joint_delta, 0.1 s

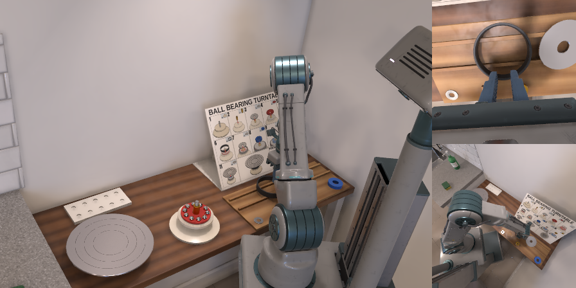R joints 77 35 -22 114 22 34 -60, 23 -463 84, -1 -1 -100, -80 -60 1, 21. Torso joints 536. Base. Camera 326 865 1060, -4 -84 -54, -99 -2 10

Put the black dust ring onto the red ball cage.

R506510507503506485494500 B500500500
